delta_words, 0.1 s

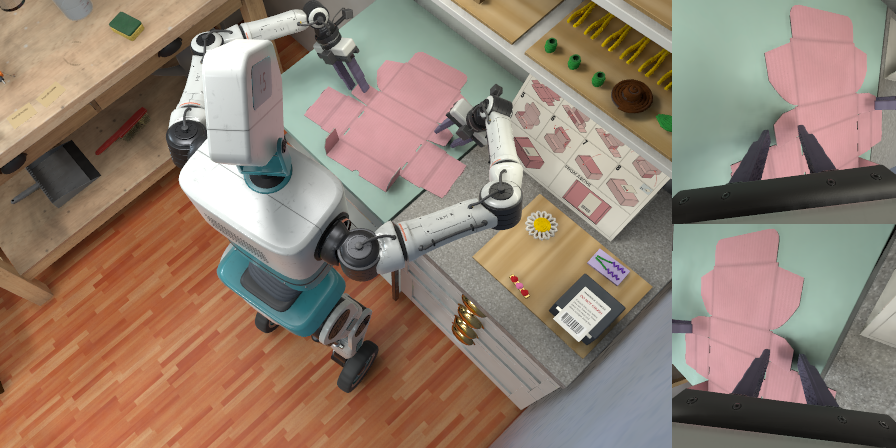R 164 1497 888, -37 89 28, 71 46 -53, 50. L -85 1496 1074, 37 88 -28, 71 -47 -53, 50. Base. Camera 1530, -9 92 39, 100 10 0

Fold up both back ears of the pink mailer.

R left 15 away 11 tipaway 1 tipleft 2 L right 15 down 1 near 11 tipnear 1 tipright 2 B500500500
